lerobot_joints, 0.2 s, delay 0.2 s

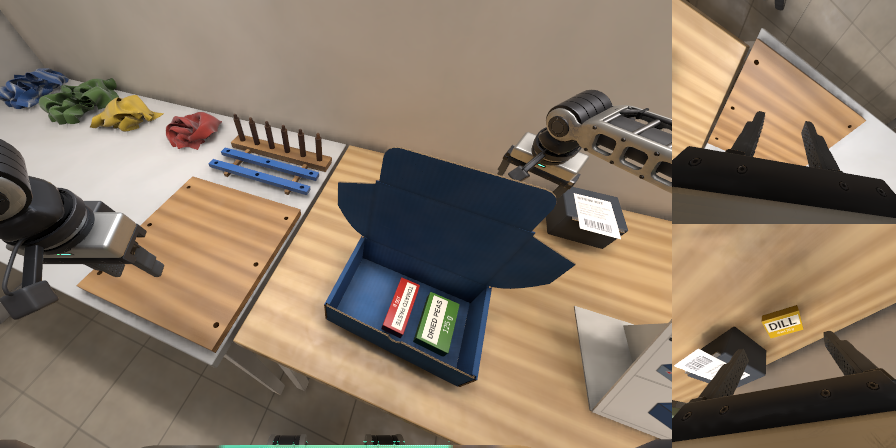R joints 67 53 -75 72 59 -73 66, 561 -427 118, 26 -24 -93, 69 72 0, 101. L joints 67 85 -77 137 76 -80 53, 313 301 182, 14 0 -99, 0 100 0, 50. Torso joints 476. Base. Head 0 52. Camera 115 0 542, 62 0 -79, 0 -100 0
{"right_j1.pos": 66.6, "right_j2.pos": 52.9, "right_j3.pos": -74.9, "right_j4.pos": 72.2, "right_j5.pos": 58.8, "right_j6.pos": -72.8, "right_j7.pos": 66.2, "right_grip.pos": 92, "left_j1.pos": 67.4, "left_j2.pos": 85.0, "left_j3.pos": -76.7, "left_j4.pos": 137.4, "left_j5.pos": 75.5, "left_j6.pos": -80.1, "left_j7.pos": 53.2, "left_grip.pos": 46, "t1.pos": 475.5, "forward.pos": 0.0, "left.pos": 0.0, "turn_left.pos": 0.0, "pan.pos": 0.0, "tilt.pos": 51.9}

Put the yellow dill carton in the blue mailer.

{"right_j1.pos": 62.3, "right_j2.pos": 45.3, "right_j3.pos": -74.4, "right_j4.pos": 53.5, "right_j5.pos": 60.1, "right_j6.pos": -61.5, "right_j7.pos": 53.1, "right_grip.pos": 92, "left_j1.pos": 67.4, "left_j2.pos": 85.0, "left_j3.pos": -76.7, "left_j4.pos": 137.4, "left_j5.pos": 75.5, "left_j6.pos": -80.1, "left_j7.pos": 53.2, "left_grip.pos": 46, "t1.pos": 475.6, "forward.pos": 0.0, "left.pos": 0.0, "turn_left.pos": 0.0, "pan.pos": 0.0, "tilt.pos": 51.8}
